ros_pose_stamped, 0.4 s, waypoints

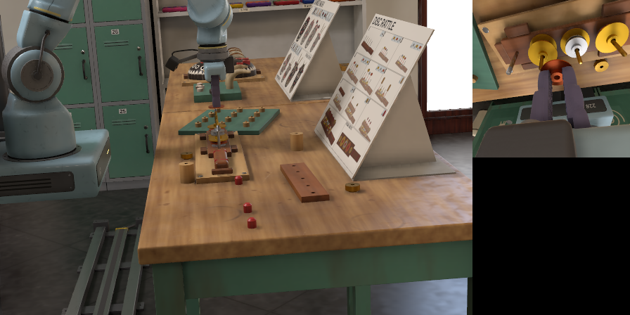R 443 27 106, 0 0 -100, 0 -100 0, 12. Base. Camera 392 -1677 405, 5 97 -25, 100 -7 -6
pose: {position: {x: 0.4427, y: 0.0266, z: 0.1062}, orientation: {x: -1.000, y: 0.001, z: -0.001, w: 0.002}}
gripper: {position: 0.0120}
base: {forward: 0.0000, left: 0.0000, turn_left: 0.000}

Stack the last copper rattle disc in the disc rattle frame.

pose: {position: {x: 0.4399, y: -0.0484, z: 0.0997}, orientation: {x: -1.000, y: 0.002, z: -0.001, w: 0.000}}
gripper: {position: 0.0001}
